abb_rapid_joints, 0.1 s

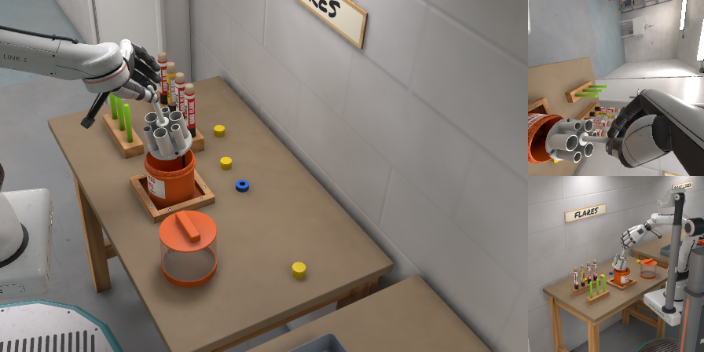R joints 5 -24 128 -97 -86 50, 449 171 328, 64 32 -70, -46 89 -1, 4, tips 22 56 176, 30 80 177, 5 82 178, -18 76 173, -39 79 155. Torso joints 420. Camera 409 -1142 1192, 18 74 -65, 98 -20 5
MoveAbsJ [4.6,-23.7,127.8,-96.9,-86.2,49.5], vmax, fine, tool0;
g_MoveTo 3.8;
Set_thumb [22.0,55.7,176.0];
Set_index [30.0,80.1,177.4];
Set_middle [5.2,81.5,178.2];
Set_ring [-17.6,76.1,172.8];
Set_little [-39.4,79.2,154.8];
Set_torso [420.5];

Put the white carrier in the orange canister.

MoveAbsJ [4.6,-23.7,127.9,-96.9,-86.2,49.4], vmax, fine, tool0;
g_MoveTo 0.0;
Set_thumb [21.1,64.1,173.4];
Set_index [29.6,76.5,176.2];
Set_middle [5.7,75.1,175.3];
Set_ring [-17.6,76.0,172.8];
Set_little [-39.4,79.1,154.8];
